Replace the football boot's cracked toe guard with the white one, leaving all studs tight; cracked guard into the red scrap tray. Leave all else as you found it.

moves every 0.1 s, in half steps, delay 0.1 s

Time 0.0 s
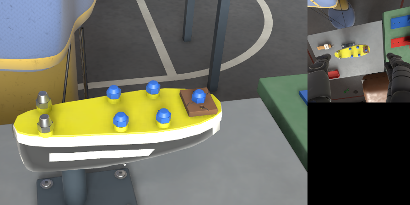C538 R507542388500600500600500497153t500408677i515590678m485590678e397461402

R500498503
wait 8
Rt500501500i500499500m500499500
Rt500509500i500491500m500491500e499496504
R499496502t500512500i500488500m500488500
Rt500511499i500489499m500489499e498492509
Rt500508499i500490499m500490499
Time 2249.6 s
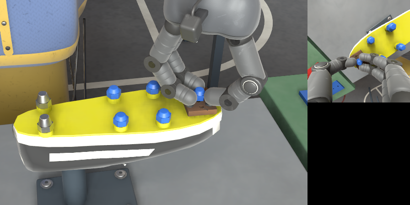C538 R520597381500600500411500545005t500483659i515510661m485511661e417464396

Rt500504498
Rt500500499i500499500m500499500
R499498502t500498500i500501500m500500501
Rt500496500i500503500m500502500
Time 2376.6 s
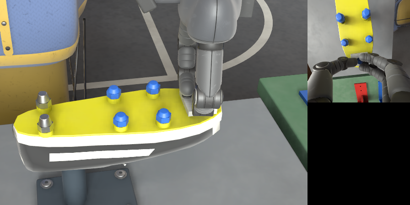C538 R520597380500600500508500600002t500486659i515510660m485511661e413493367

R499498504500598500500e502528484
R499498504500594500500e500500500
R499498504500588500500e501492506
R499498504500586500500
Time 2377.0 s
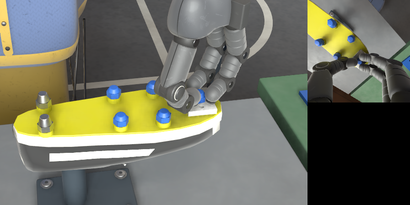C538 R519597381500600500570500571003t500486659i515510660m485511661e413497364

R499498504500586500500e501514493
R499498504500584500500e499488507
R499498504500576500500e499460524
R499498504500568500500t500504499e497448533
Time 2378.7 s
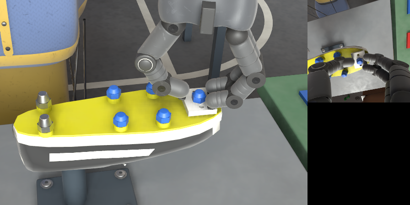C538 R519597381500600500600500493021t500478659i515521660m485521660e412487371

R504496498500408500500
R506496499500404500500
R507498501500406500500e508470532
R506498502500406500500
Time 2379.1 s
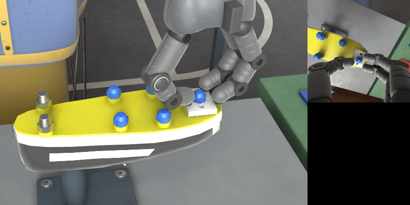C538 R520597380500600500578500562021t500478659i515521660m485521660e413479378

R505496504500416500500
R503496505500430500500e506476525
R502496504500454500500
R500498503500476500500
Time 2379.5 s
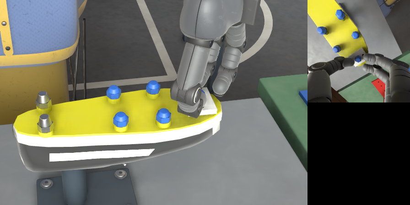C538 R521597381500600500540500592021t500478659i515521660m485521660e415474383

hold
hold
hold
hold
hold
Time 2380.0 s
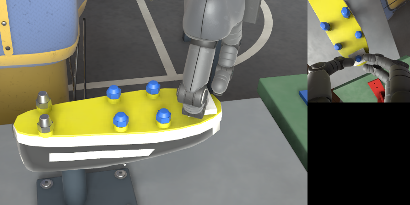C538 R521597381500600500535500594021t500478659i515521660m485521660e415473384

hold
Rt500505500i500495500m500495500
hold
Rt500505500i500495500m500495500
R500496503t500499500i500494500m500495500
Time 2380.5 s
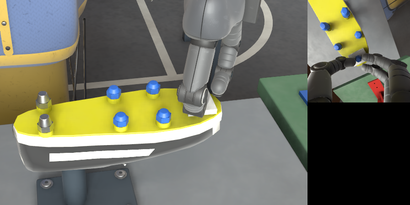C538 R521597381500600500535500594013t500482659i515517660m485517660e415473384

Ri500495500m500495500
R500498503i500494500m500495500
Ri500500499m500494500
Rm500494500
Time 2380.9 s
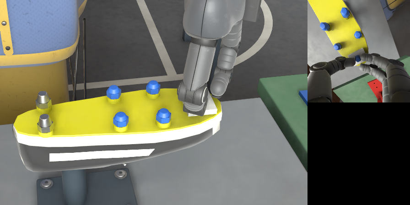C538 R521596381500600500535500594009t500480659i515513661m485511661e415473384

Rt500507497i500494496m500496497
Rt500515492i500487493m500492493
Rt500522486i500480488m500486489
Rt500523484i500477486m500487491
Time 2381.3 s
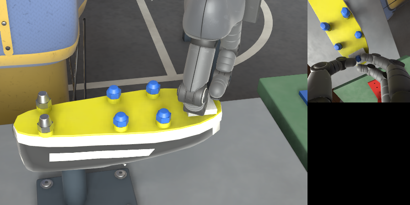C538 R521596381500600500535500594004t500483658i515514661m485503656e415473384

Rt500524483i500474485m500490495
Rt500524483i500473484m500493497
R502500504498502499500t500525483i500472484m500493497
R502500504498516499500t500525482i500471483m500492496
R500500503500532500500
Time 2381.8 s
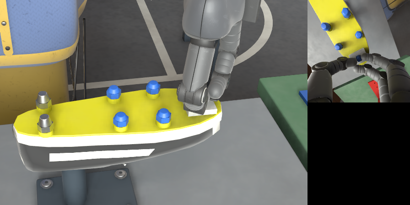C538 R521596380500600500536500593000t500484659i515515662m485497653e415473384

R500502503500548500500t500526481i500470482m500491495
R502502501500558500500e501522480
R502502501500560500500
R500502500499562502500
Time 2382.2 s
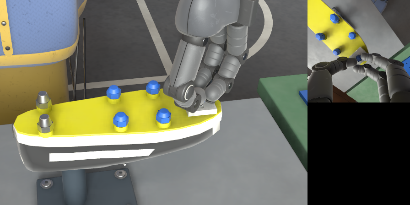C538 R521596380500600500562500578000t500484660i515514663m485496654e414476381

R499502502499562502500
R500502503500562500500
R500502503500562500500e499526479
R500502503500560500500
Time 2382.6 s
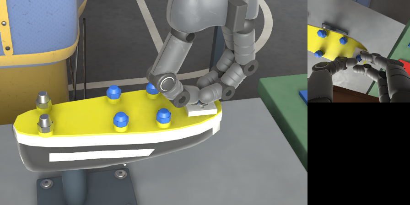C538 R520596380500600500592500540000t500485660i515515663m485496655e413482375

R500502503498552499500
R502502504499544502500
R502502504499534502500
R502502504500524500500i500470480
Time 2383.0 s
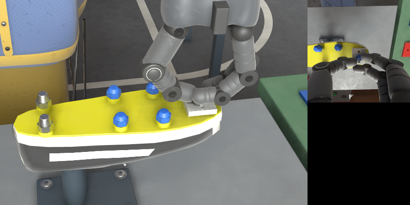C538 R520596379500600500600500510000t500484660i515515664m485495655e413485373

R503502505500514500500
R503502505
hold
hold
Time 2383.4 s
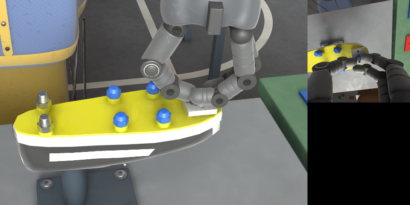C538 R520596379500600500600500500000t500484660i515515664m485495655e412486372

Rt500514491i500483491m500496497
Rt500501500i500499500m500499500
Rt500498500i500501500m500501500
Rt500497500i500503500m500503500
Rt500497499i500505500m500504500
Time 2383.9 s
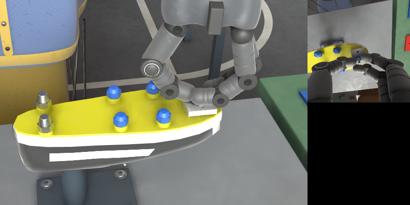C538 R520596379500600500600500499002t500482661i515515664m485497655e413487372

Rt500494499i500507499m500514502
Rt500491498i500506497m500520503
Rt500496499m500518504
Rt500501499i500501498m500512503
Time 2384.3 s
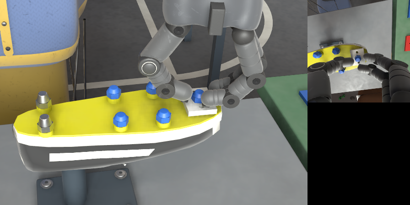C538 R520596380500600500600500499019t500475659i515521662m485512657e413487372

Rm500506502
hold
Ri500499500
R499486502
R499464502e494478513
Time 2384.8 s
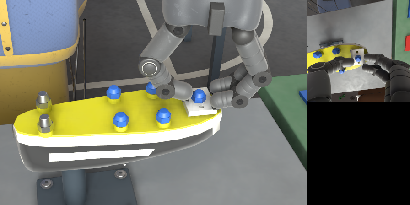C538 R520596380500600500600500498021t500477659i515522660m485520660e413486372

R500440503t500492500i500508499m500509500e492460527
R500420503t500491500i500509499m500510500e490434551
R500422503i500508500e490436551
R500438503e493458535
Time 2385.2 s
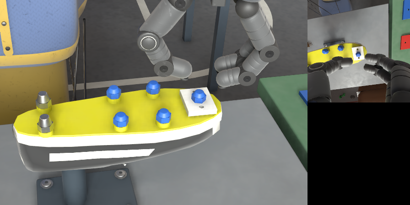C538 R520586380500600500600500498033t500471659i515527660m485526660e411478378

R500464503
R500484500
R500494500
hold
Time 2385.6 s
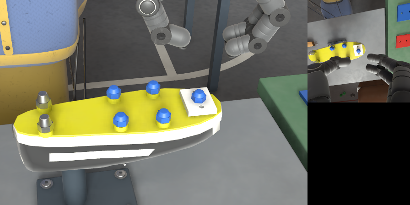C538 R520577380500600500600500498040t500468658i515530660m485530660e410472383

R500496503
hold
R500498503
hold
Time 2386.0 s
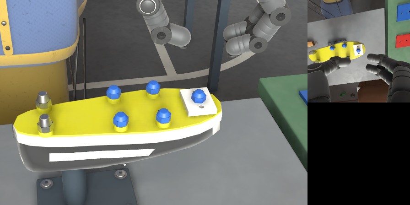C538 R520576380500600500600500498040t500468659i515530660m485530660e410471383

hold
hold
hold
hold
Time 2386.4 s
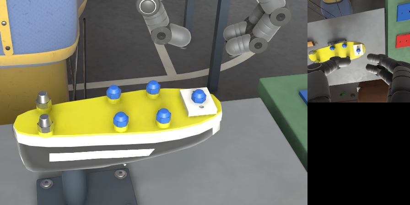C538 R520577380500600500600500498040t500468659i515530660m485530660e410471383

hold
hold
hold
hold
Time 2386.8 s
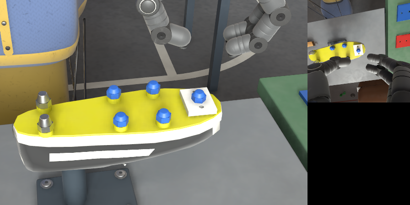C538 R520577380500600500600500498040t500468659i515530660m485530660e410471383

done
